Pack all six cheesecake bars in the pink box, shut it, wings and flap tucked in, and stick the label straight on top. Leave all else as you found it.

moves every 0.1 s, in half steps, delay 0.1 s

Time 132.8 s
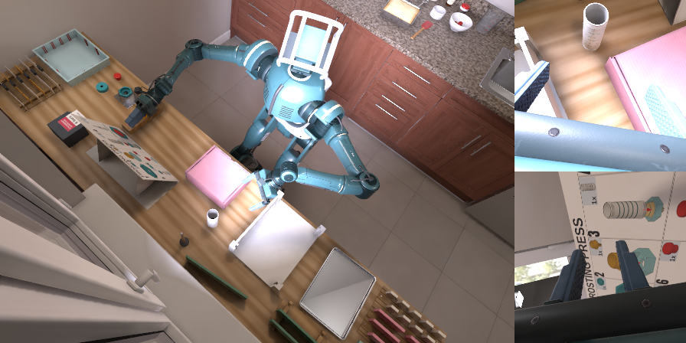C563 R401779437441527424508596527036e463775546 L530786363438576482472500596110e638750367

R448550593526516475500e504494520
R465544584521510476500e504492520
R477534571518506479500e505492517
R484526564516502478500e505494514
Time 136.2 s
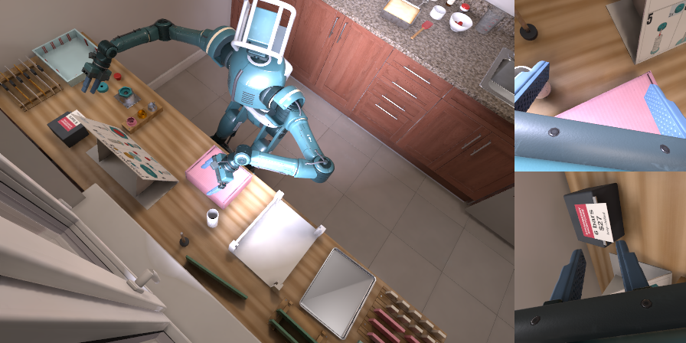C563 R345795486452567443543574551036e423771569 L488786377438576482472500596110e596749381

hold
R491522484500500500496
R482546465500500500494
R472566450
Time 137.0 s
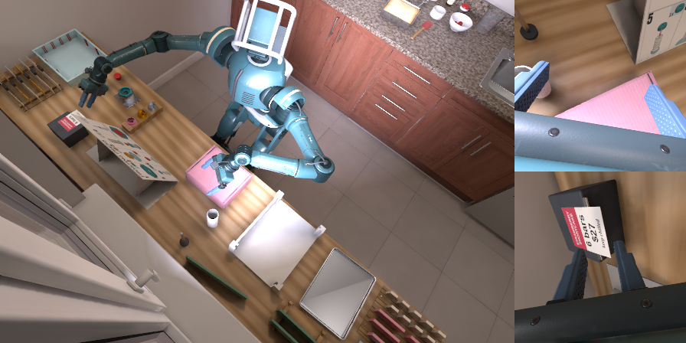C563 R337812473452567444543574551030e420779552 L488786377438576482472500596110e596749381

R475526469500500500500
R480510475
R483496480
R491492489
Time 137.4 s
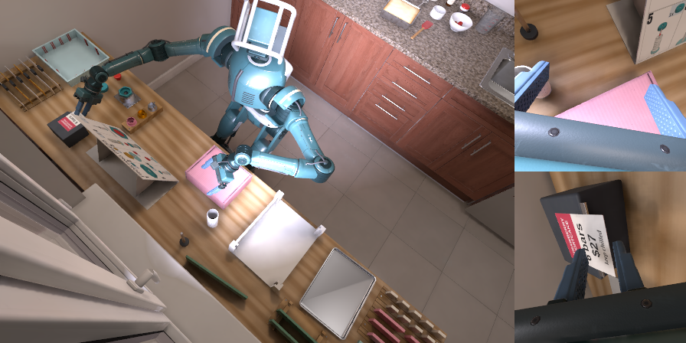C563 R333817468452568444544574552030e419780543 L488786377438576482472500596110e596749381

R492494491498500501494
hold
R500496500498500501494
hold
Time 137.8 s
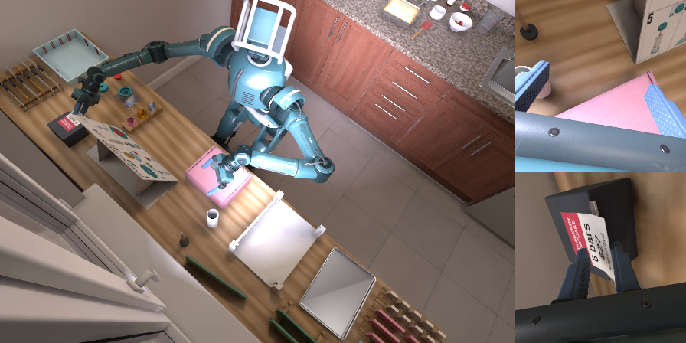C563 R331816466452567444544574551021e419780541 L488786377438576482472500596110e596749381

R498500501500500500494
hold
R500500500500500500496
hold
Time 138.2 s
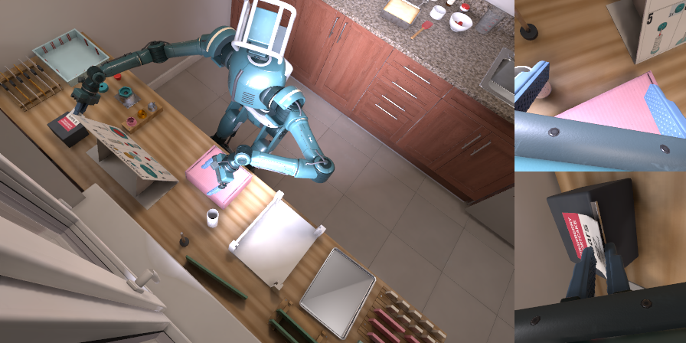C563 R331816466452567444543574551013e419780541 L488786377438576482472500596110e596749381

R500500500500500500497
R500500500
hold
hold
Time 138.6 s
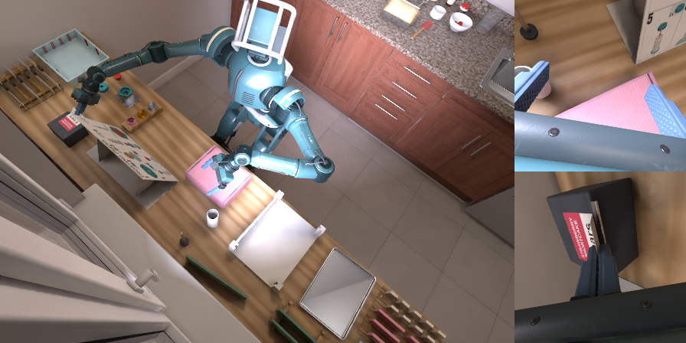C563 R331816466452567443543574551000e419780541 L488786377438576482472500596110e596749381

hold
hold
hold
hold
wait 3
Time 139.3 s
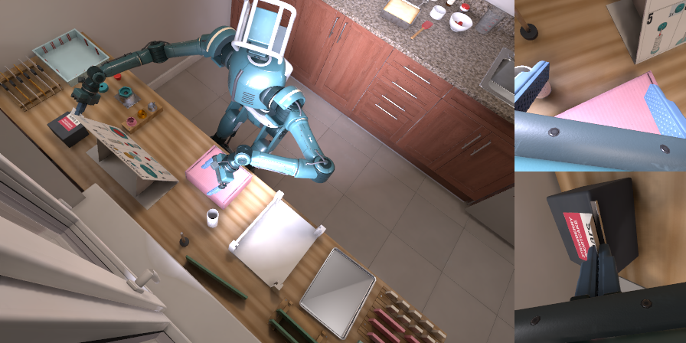C563 R331816466452567443543574551000e419780541 L488786377438576482472500596110e596749381

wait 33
R499478498
R497452497497500503500
R506424500491498511500
R521414508487492519500
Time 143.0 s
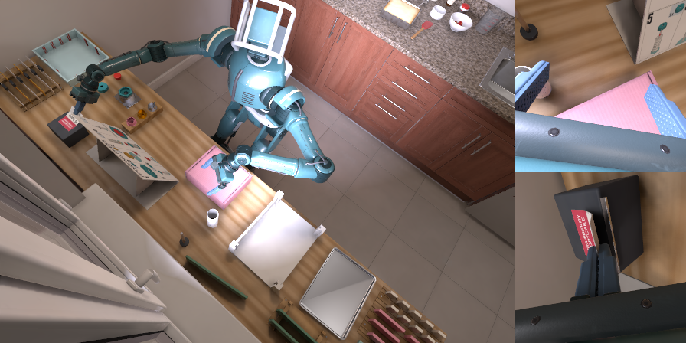C563 R331811466452566443543575551000e418778541 L488786377438576482472500596110e596749381

R554438525496484520500
R585470540507478517500e518484612
R605492547514476517500e525478614
R609496548517474517500
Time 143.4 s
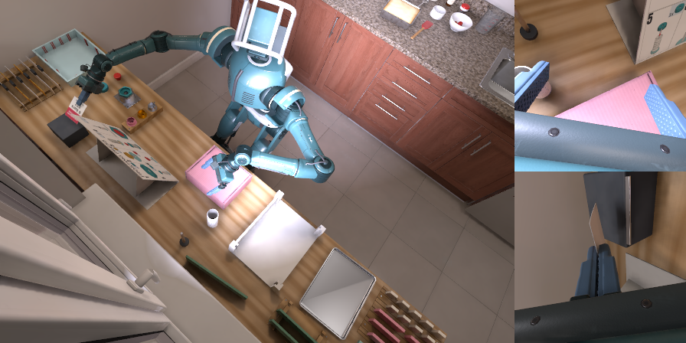C563 R344798472449559437525580554000e422775565 L488786377438576482472500596110e596749381

R606498545516474515500
R609496543516474515500
R611496530518474514500
R614494515518476514500
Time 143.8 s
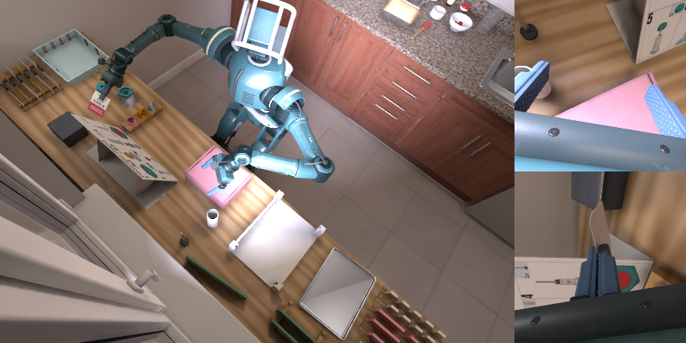C563 R367796480454560435504575566000e429767583 L488786377438576482472500596110e596749381

R613494492513480512500
R608494472512482511500
R601492451509486508500
R595490435507490508500
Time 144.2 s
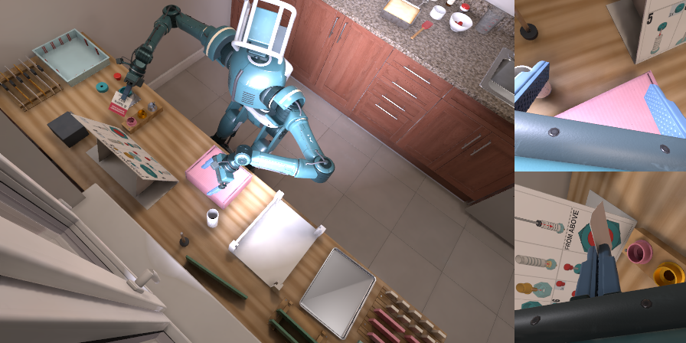C563 R391795477457563436488567573000e430765584 L488786377438576482472500596110e596749381

R591492428505492506500
R587492426505494506500
R587490426505494506500e466542400
R587490426505492506500
